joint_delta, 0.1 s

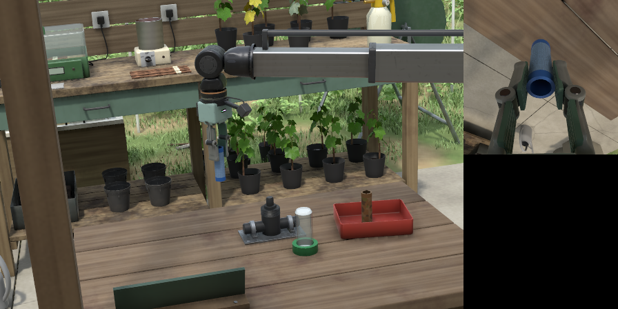R joints 7 92 247 247 0 -92 -153, 996 -124 182, 0 0 -100, 56 83 0, 25. Torso joints 702. Base. Camera 834 1679 770, 7 -95 -31, -100 -5 -7

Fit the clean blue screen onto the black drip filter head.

R478502472472501497522497 B500500500
